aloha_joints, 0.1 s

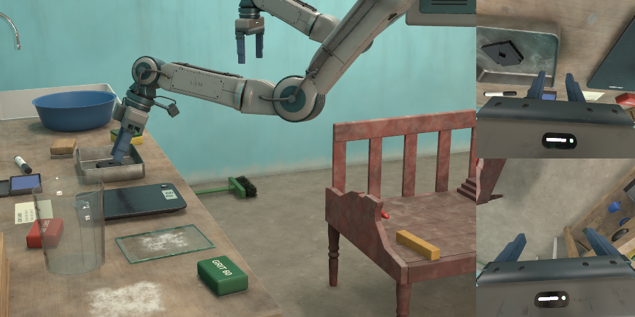R joints 48 0 68 0 -116 0, 725 -239 204, 0 0 -100, 0 100 0, 110. L joints 34 13 65 -5 -80 39, 736 437 70, 31 31 -90, -71 71 0, 36. Torso joints 915. Camera -268 1688 524, 46 -84 -29, -88 -47 -3
[0.597, 0.231, 1.141, -0.091, -1.389, 0.688, 0.33, 0.837, 0.000, 1.187, 0.000, -2.021, 0.000, 1.00, 0.915]

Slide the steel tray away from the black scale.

[0.624, 0.230, 1.011, -0.101, -1.292, 0.690, 0.33, 0.837, 0.000, 1.187, 0.000, -2.021, 0.000, 1.00, 0.915]
